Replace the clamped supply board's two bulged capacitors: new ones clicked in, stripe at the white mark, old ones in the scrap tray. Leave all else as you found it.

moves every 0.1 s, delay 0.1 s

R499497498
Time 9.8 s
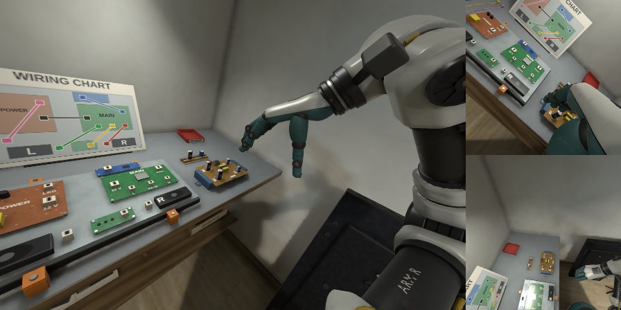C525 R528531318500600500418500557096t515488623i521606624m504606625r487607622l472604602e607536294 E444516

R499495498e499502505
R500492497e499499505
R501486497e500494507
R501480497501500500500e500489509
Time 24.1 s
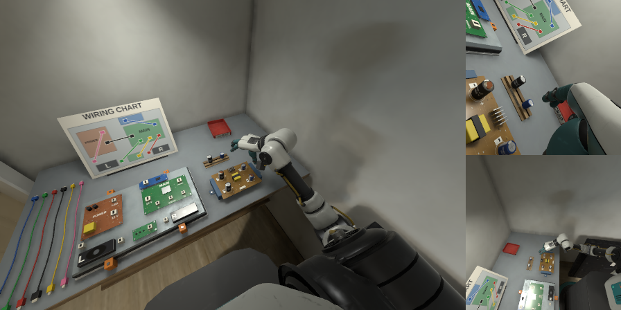C546 R515624367493595530416478550096t515488623i524605624m506606625r490540566l479539560e577620283 E475545

R498497499
hold
hold
hold
R500500497501497499500t500509501i500488501m500491500
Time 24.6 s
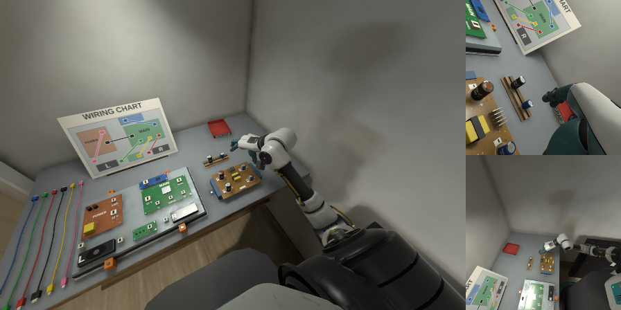C546 R515623367493595530416478550096t515488623i524605624m506606625r490540566l479539560e577620283 E475545

R503503494501493498500t500512501i500485501m500488500
R507507489502487496500t500513501i500487500m500488500
R510510486503481494500t500512500i500489500m500488500
R513514481504476492500t500513500i500495500m500488500
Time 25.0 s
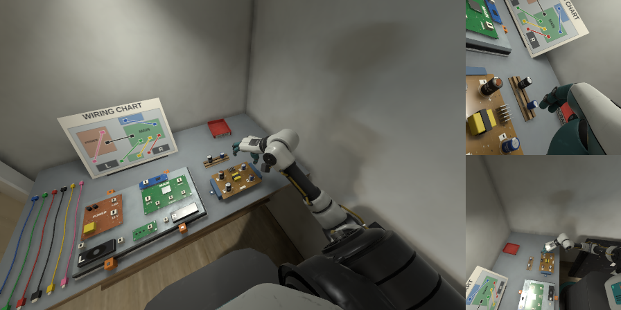C546 R517626363493595531409482536073t515502624i524589625m506592625r490540566l479539560e586615282 E475545

R515516479504473490500t500505500i500495500m500489500
R515516480504473490500t500505500i500495500m500495500
R512514483504476491500t500503500i500498500
R509510487503482494500t501515499i499493500m500495499r500500498l500501498
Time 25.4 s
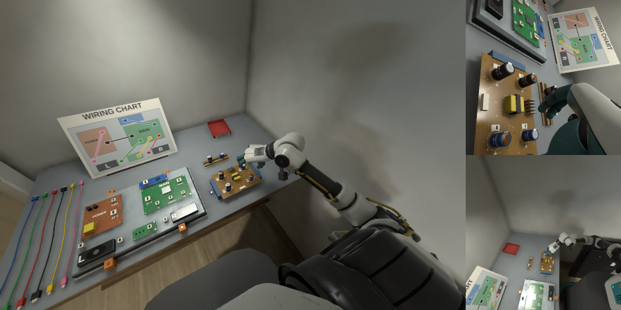C546 R523632357494594535400493502057t515510624i524582625m506583625r490540566l479539560e600602282 E475545

R505506491501489496500t500504500i500498500m500497500r500500499l501500500
R502502495500494498500t501514498i499492499m500492498r500500498l500500498
Rt499494500i500502500m500502500r500500501l500500501
Rl500500501
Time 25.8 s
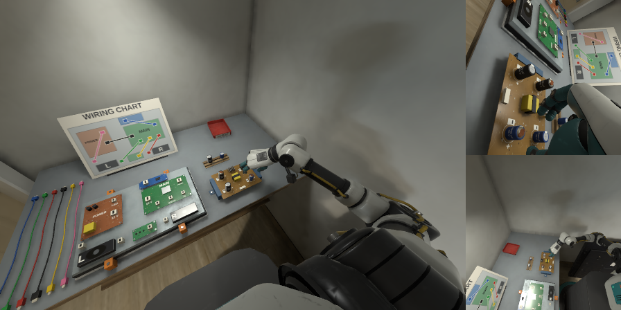C546 R525634354493593535400496491040t516521623i523577625m506577624r490540565l479539558e603598282 E475545

R499499500
hold
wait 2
R499500500
hold
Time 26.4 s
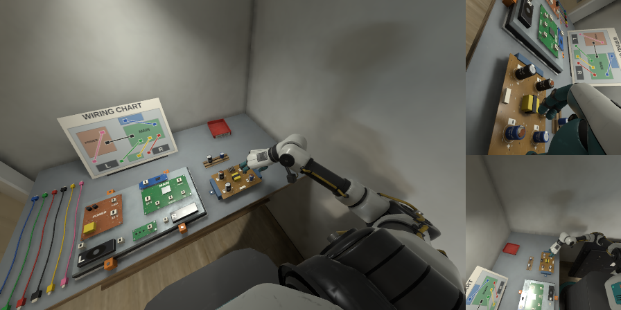C546 R525634354493593535400496491053t515513624i523581625m506581625r490540566l479539560e603598282 E475545

hold
hold
R498501500t500506500i500495500m500496500
R498504499
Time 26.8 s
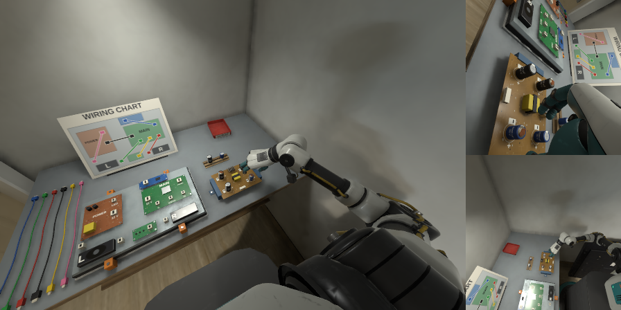C546 R525635354493593535400496491053t515513624i523581625m506581625r490540566l479539560e603598282 E475545

R499508499i500495500m500496500
R499511499t500504500i500495500m500496500
R499514499t500503500i500495500m500496500
R498516498t500503500i500495500m500496500
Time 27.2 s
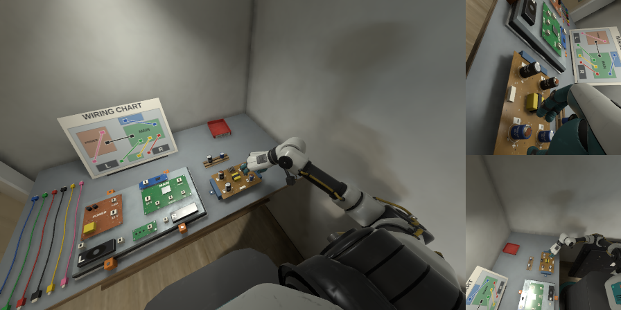C546 R525638354493594535400496492041t515519624i523574625m506576625r490540566l479539560e601601281 E475545

R499514499t500503500i500495500m501496500
R499512499t500503500i500495500m501496500
R499507500t500503500i500495500m500496500
R499505500t500504500i500495500m500496500
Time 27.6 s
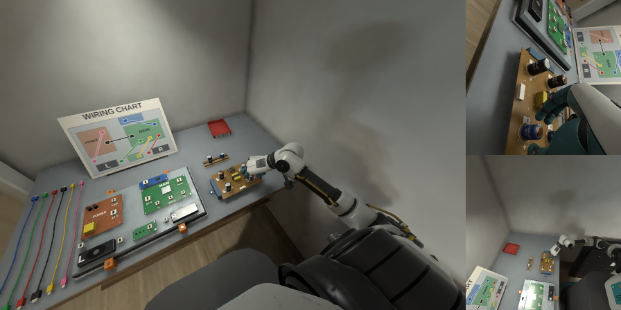C546 R525644354493593535400496491032t515522624i523568625m507571625r490540566l479539560e598606278 E475545

Rt500504500i500495500m500496500
Rt500504500i500495500m500496500
Rt500504500i500495500m500496500
Rt500504500i500499499m500496500
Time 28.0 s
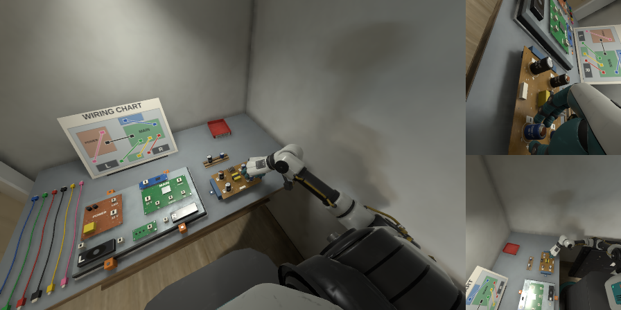C546 R525645354493593535400496491023t515527624i524563626m506566625r490540566l479539560e597608278 E475545

Rt500504500i500500499m500496500
Rt500504500m500496500
Rt500504500m500501500
Rt500504499i500498500m500498499
Rt501512496i499493498m499493497r500500498l500500498
Rt502519493i498490497m499489496r500500497l501500497
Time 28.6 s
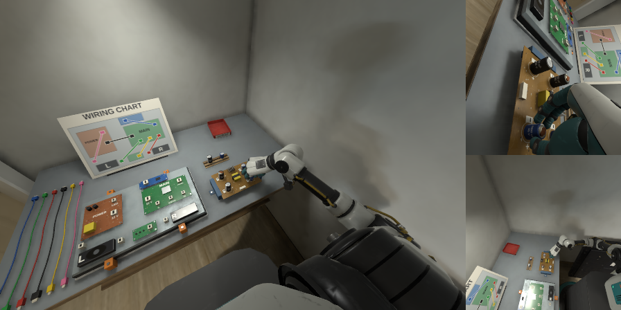C546 R525645354493593535400496492016t515532624i524562625m506564625r490540566l479539559e597607278 E475545

Rt501514495i499492497m499491496
Rt501514496i499492498m500491497r500500497l501501497
Rr500500497
R499498499l500500498
R499497499t501515495r500500497l500500498
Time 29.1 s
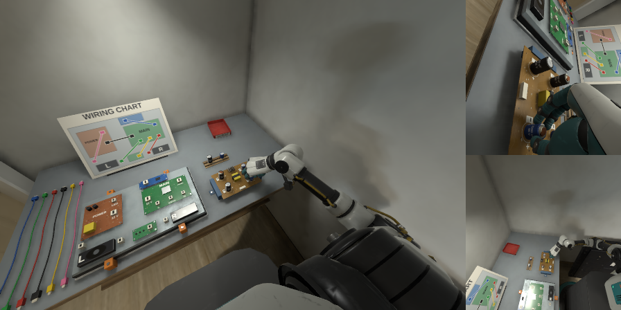C546 R525645354493593535400496491014t515532624i524561625m506562625r490540561l479540555e597607278 E475545

R499494499
R499490499t501516494i498492497m500491496r500501497l500501498
R499483500t501518493i498491496m500490495l500501498
R498475501501501500500t501521492i498489496m499489495
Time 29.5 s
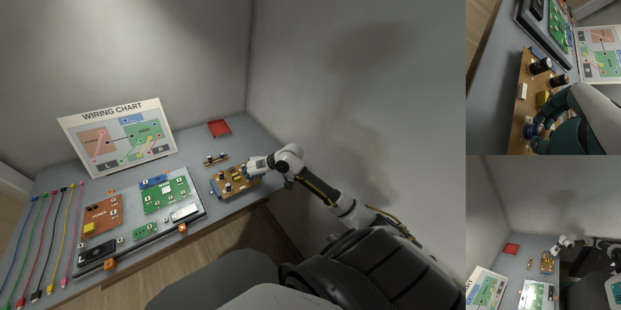C546 R525643354493594535400496492014t516532624i524561625m506562625r490540558l479540553e599605278 E475545

R499472507500504501500t501519494i499491497m499490496r499501498l500501498
R499473518500508502500t501515495i499494498m499492497
R499478534500513505500l500501499
R498486549501518507500r500502499
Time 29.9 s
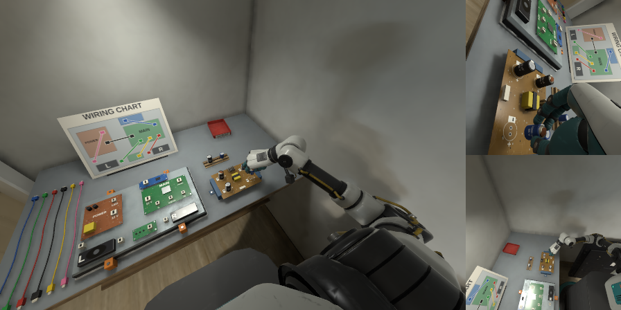C546 R525635357494593535400495496014t515532624i524561625m506562625r490541556l478541551e601600283 E475545

R498493560502523509500i499493498
R497497566502526510500t501517494i499492497m500491496
R497498569502527511500t502520493i498490497m500490495
R498499570502527511500t502522492i498489496m500489495
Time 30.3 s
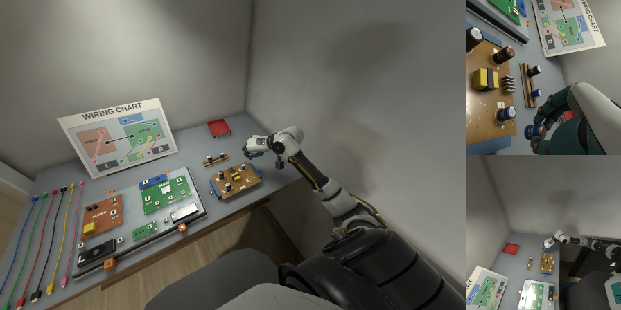C546 R525631378494592538404484523014t515532624i524561625m506562625r490543556l478542551e586611288 E475545

R498501568502527511500
R498504568502527511500
R498508568502527511500
R499512565503525511500
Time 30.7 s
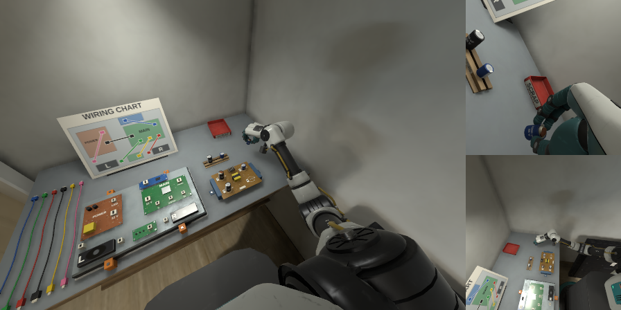C546 R524632407494591541424469557014t515532624i524560625m506562625r490543556l478542551e560615302 E475545

R499515561503524510500
R499515554503522509500
R498512544502518508500
R499509530502513505500
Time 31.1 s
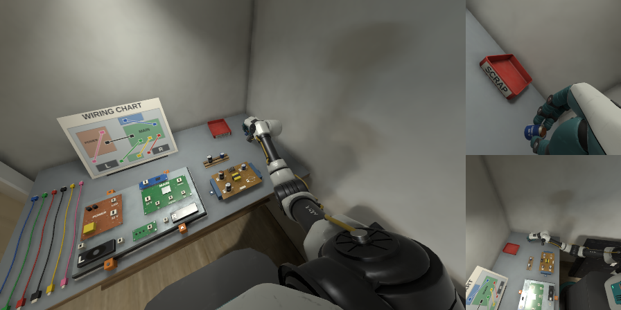C546 R524638430494589545449459575014t515532624i524560625m506562625r490543556l478542551e544607313 E475545

R499505518502508503500
hold
R500499501501502500500t502520493i498491497m500490496
Rt501515495i499494498m500492497
